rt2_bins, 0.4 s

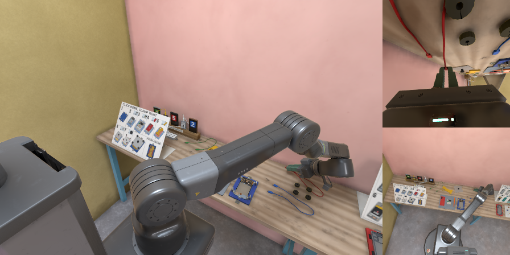R 709 -287 50, 32 72 -61, -93 36 -6, 8. Base. Camera -160 -235 711, 72 45 -52, 54 -84 2

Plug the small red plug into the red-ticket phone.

0 125 110 183 101 117 145 254 128 128 128
